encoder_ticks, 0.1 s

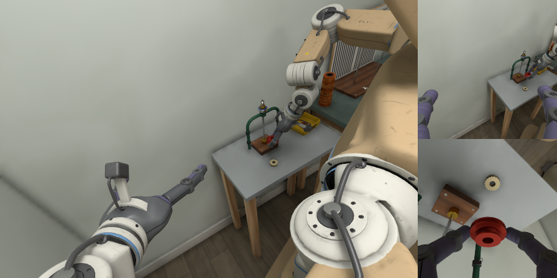R joints 91 24 -114 123 -65 -38 79, 374 -157 140, 41 11 -90, -26 97 0, 42, tips 0 -29 146, 0 30 146. L joints 70 123 -56 136 -18 37 -172, 309 331 479, 60 -69 -39, -75 -66 1, 126, tips 0 75 146, 0 -74 147. Torso joints 515. Base. Camera 29 421 779, 59 -46 -66, -73 -66 -19
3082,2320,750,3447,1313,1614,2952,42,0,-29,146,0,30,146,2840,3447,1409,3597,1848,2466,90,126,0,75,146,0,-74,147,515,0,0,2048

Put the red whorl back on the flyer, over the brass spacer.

3168,2331,797,3487,1240,1709,3040,27,0,-17,143,0,12,141,2840,3447,1410,3598,1848,2466,91,126,0,75,146,0,-74,147,515,0,0,2048
